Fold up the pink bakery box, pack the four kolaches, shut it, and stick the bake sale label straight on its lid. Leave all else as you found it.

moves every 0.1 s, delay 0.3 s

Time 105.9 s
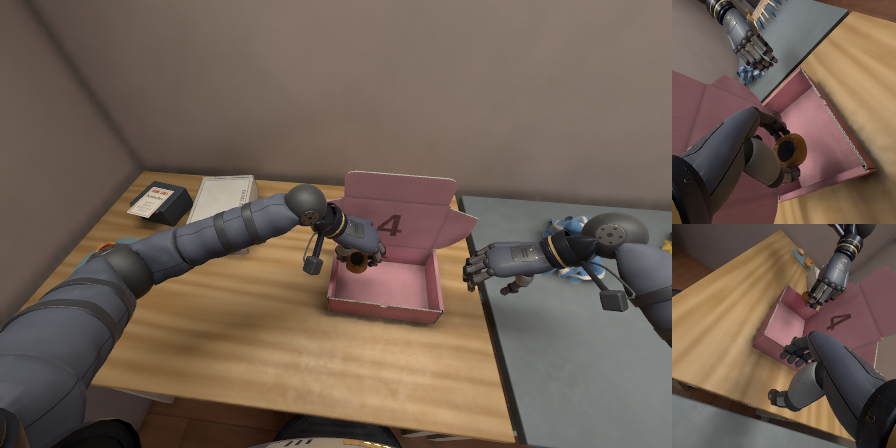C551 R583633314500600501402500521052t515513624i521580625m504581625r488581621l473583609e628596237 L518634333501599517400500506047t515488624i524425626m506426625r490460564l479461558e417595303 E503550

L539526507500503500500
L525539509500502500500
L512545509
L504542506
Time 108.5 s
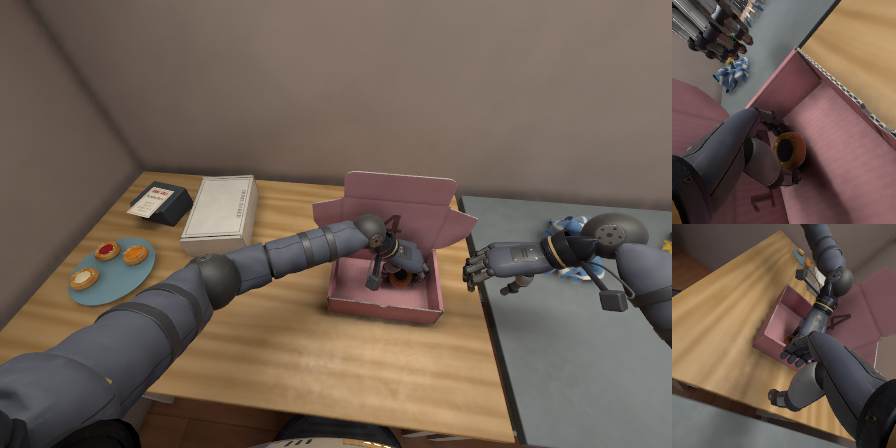C551 R583633314500600501402500521052t515513624i521580625m504581625r488581621l473583609e628596237 L546660338502598517401500513064t515493624i524413626m506414625r490460566l479461560e449604304 E503550

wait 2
L500498500
L500492500
L499485500
L499475499
L498466497
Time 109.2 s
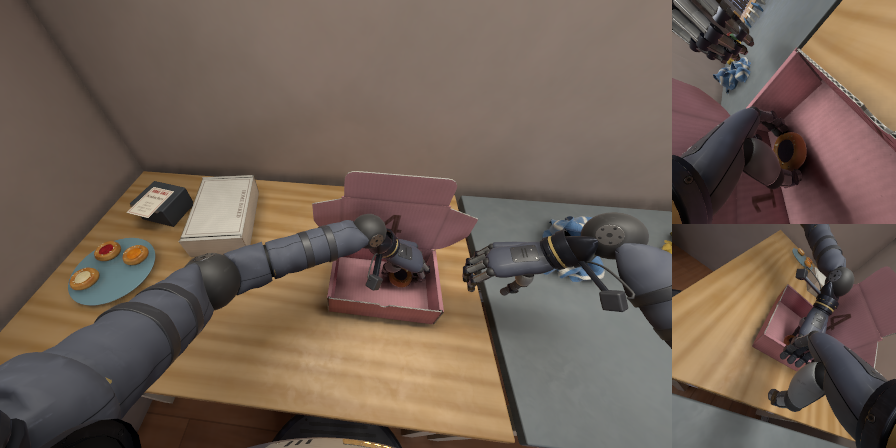C551 R583633314500600501402500521052t515513624i521580625m504581625r488581621l473583609e628596237 L546660338502599517401500513065t515493624i524413626m506414625r490460566l479461560e449603304 E503550

L494457494
L487454492500499500500
L472463492500497500500
L458476496500495500500
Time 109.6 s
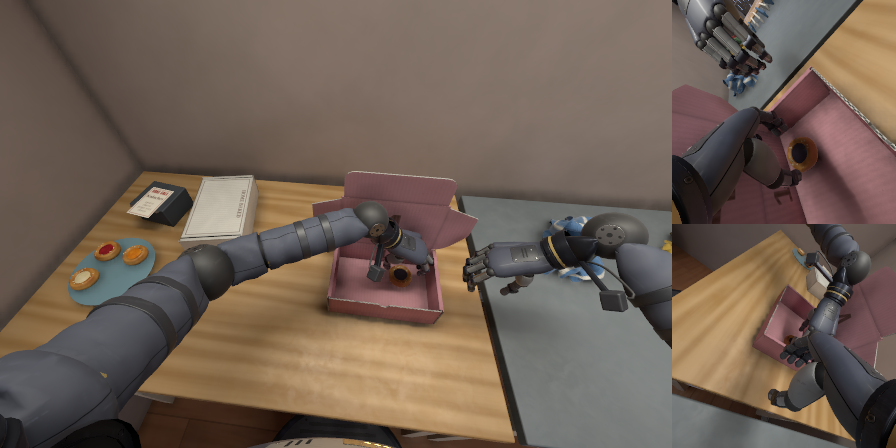C551 R583633314500600501402500521052t515513624i521580625m504581625r488581621l473583609e628596237 L545647337502598517401500513065t515493624i524413626m506414625r490460566l479461560e447600306 E503550

L449489500499495500500
L446497502499494500500
L446500503499494500500
L447501503500494500500e453493484
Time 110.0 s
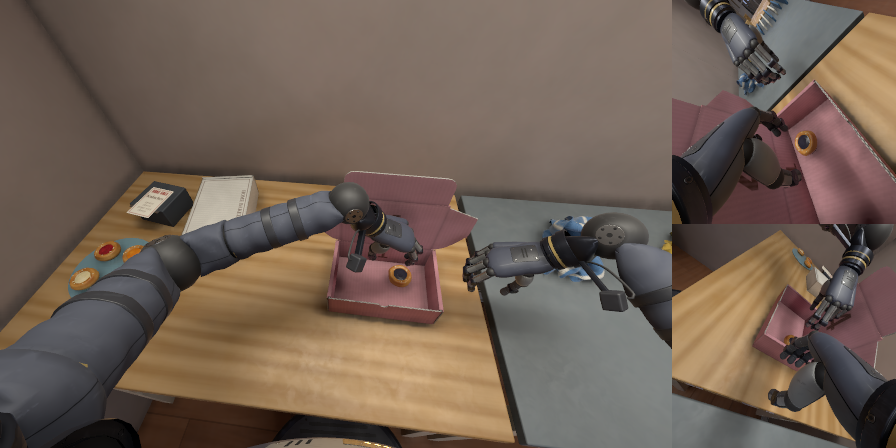C551 R583633314500600501402500521052t515513624i521580625m504581625r488581621l473583609e628596237 L532633334502598518400500508065t515493624i524413626m506414625r490460566l479461560e434596308 E503550

L447501503500494501500
L446500503500494501500
L446500503499494500500
L446500504499494500500
